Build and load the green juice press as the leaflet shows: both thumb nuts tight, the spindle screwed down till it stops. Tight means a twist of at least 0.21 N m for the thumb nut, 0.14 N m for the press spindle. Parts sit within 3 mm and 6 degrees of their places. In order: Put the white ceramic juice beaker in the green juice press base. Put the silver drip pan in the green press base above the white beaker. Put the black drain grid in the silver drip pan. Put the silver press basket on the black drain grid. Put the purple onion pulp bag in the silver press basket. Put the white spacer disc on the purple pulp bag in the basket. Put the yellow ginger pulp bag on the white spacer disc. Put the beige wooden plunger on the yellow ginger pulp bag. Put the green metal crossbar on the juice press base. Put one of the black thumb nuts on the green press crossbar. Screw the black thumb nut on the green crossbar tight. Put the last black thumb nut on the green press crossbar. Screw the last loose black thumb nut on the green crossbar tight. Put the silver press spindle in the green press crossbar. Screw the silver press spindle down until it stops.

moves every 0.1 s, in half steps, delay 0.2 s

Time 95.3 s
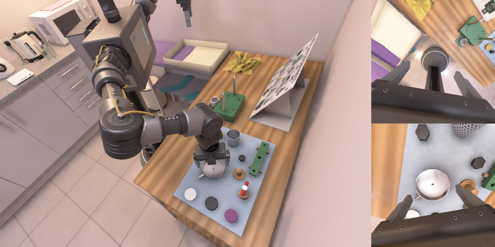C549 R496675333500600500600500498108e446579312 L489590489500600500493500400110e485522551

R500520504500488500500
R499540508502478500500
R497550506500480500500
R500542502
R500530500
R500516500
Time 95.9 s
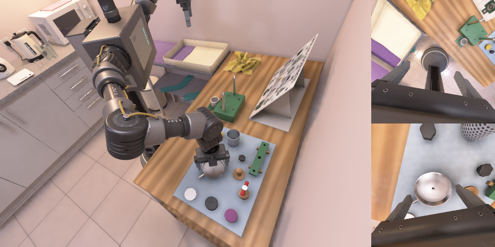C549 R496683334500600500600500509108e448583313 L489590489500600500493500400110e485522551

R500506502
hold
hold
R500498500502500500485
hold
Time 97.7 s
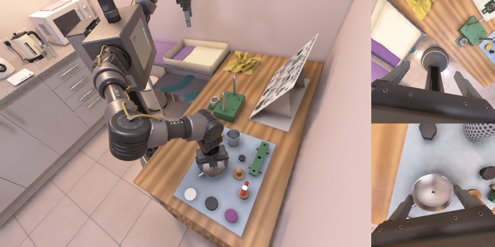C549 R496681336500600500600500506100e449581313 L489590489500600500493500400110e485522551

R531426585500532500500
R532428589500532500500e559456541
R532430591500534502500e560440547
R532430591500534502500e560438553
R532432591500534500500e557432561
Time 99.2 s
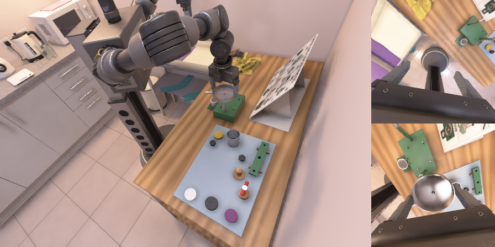C549 R519631401500600500571500429100e482542358 L489590489500600500493500400110e485522551

R531504585500532500500
R522550566502524500500
R513590537502514500500
R507608513
R500618500
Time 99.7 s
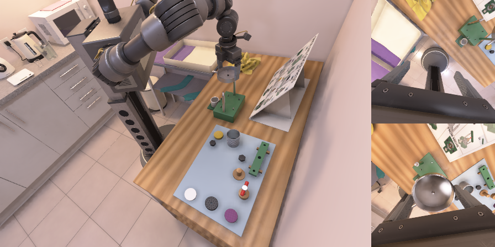C549 R527632421499600500550500413100e492548374 L489590489500600500493500400110e485522551

R498616498e526574502
R498610500e522568504
R500596500e518562506
R498574500e512550503
R498550498
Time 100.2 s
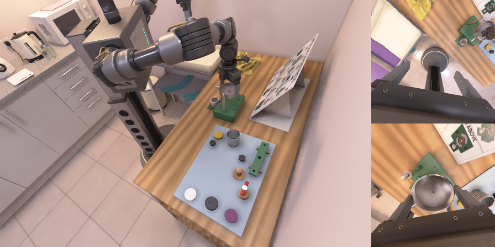C549 R527659422500600500549500413100e498565375 L489590489500600500493500400110e485522551

R500524500
R498512500
hold
hold
hold
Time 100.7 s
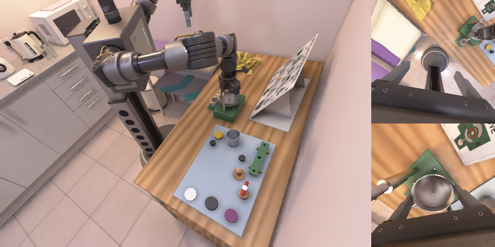C549 R527669422500600500549500413100e499571376 L489590489500600500493500400110e485523551

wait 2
R500502500
R502506502
R502510502
R502512502
R500512500
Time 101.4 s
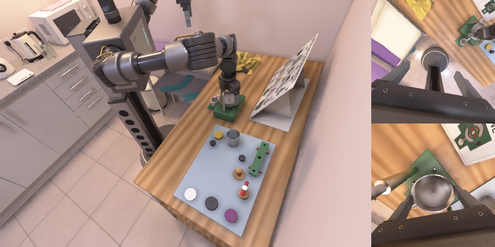C549 R527670422500600500549500413100e499571376 L489590489500600500493500400110e485523551

R500512500
R500510500
R500510500
R500498500
hold
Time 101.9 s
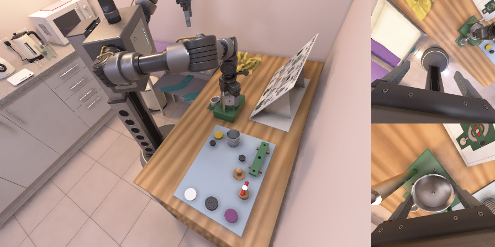C549 R527672422500600501549501413100e499573376 L489590489500600500493500400110e485523551

hold
hold
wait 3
R500502500
hold
R498504500
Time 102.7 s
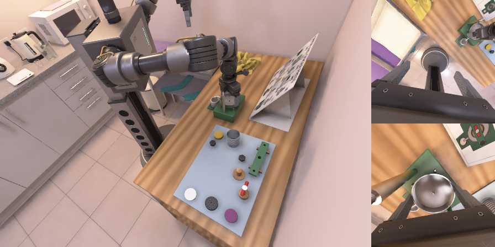C549 R527672422500600500549500413100e499573376 L489590489500600500493500400110e485523551

R498504500
R498506500
hold
hold
hold
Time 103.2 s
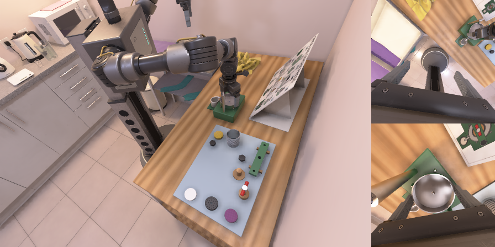C549 R527673422500600501549501413100e499574376 L489590489500600500493500400110e485523551

R500504500
R500504498
R498504498
R496504500
hold
R500504502
R498504500
R498504498
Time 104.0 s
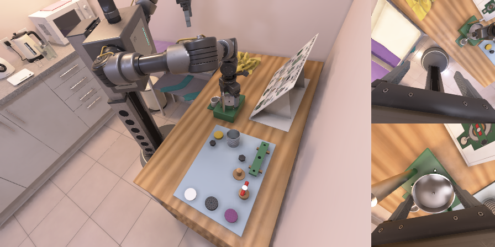C549 R527673422500600501549501413100e499574376 L489590489500600500493500400110e485523551

hold
hold
R498504498498498500500
R500504500
R502504500
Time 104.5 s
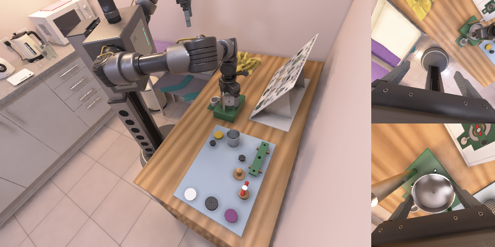C549 R527673422500600500550500413100e499574376 L489590489500600500493500400110e485523551

hold
R504504498
hold
hold
R502504498
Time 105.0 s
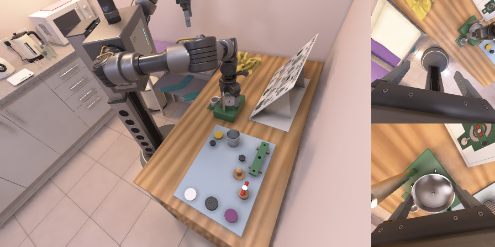C549 R527673422500600500551500414100e500574376 L489590489500600500493500400110e485523551

hold
R500504498
hold
R498504498
R496504500
hold
R496502502
R496504504
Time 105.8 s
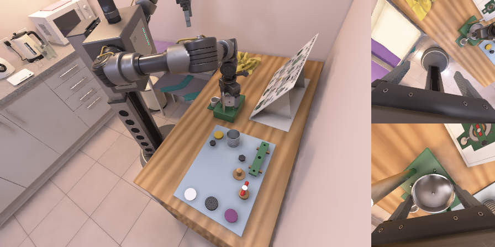C549 R527674422500600500551500414100e500574376 L489590489500600500493500400110e485523551

R495504506
R495504508
R495504510
hold
R497502510502500502500
R497502506502496502500
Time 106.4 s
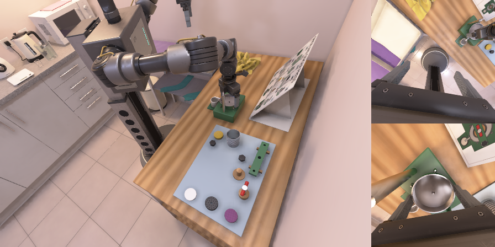C549 R527674422501600499551499414100e500574377 L489590489500600500493500400110e485523551

R500502502502492500500
R500504500
R500504498
R500502496
hold
